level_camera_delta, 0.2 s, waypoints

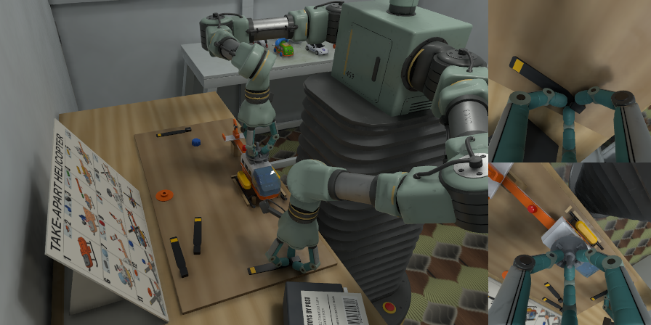R 43 554 829, 3 100 0, 60 -2 -80, 18, tips 0 -19 146, 16 10 146, -12 6 144. L 115 675 551, -8 100 -2, 15 3 99, 15, tips 0 18 133, 11 -6 130, -13 -9 133. Base. Camera 686, 1 58 81, 100 -2 0

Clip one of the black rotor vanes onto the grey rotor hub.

R500498500500500500501t500499500i500499500m500500500 L500500500500500500485t500498499i500500500m503504498 B500500500
